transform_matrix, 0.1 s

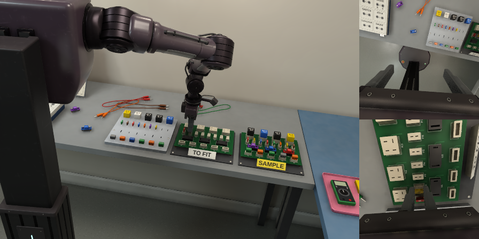R 405 -451 36, 0 0 -100, -99 12 0, 18. L 304 -53 415, 0 0 -100, 0 -100 0, 110. Base. Camera -820 -421 824, 85 1 -52, 5 -100 6
right matrix: -0.123 -0.992 0.000 0.405 -0.992 0.123 -0.001 -0.451 0.001 0.000 -1.000 0.036; gripper: 0.018
left matrix: 1.000 0.000 -0.002 0.304 0.000 -1.000 0.003 -0.053 -0.002 -0.003 -1.000 0.415; gripper: 0.110
base: 0.000 0.000 0.000

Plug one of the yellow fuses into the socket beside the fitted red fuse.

right matrix: -0.123 -0.992 0.001 0.405 -0.992 0.123 0.000 -0.450 0.000 -0.001 -1.000 0.028; gripper: 0.000
left matrix: 1.000 0.000 -0.002 0.303 0.000 -1.000 0.002 -0.052 -0.002 -0.002 -1.000 0.415
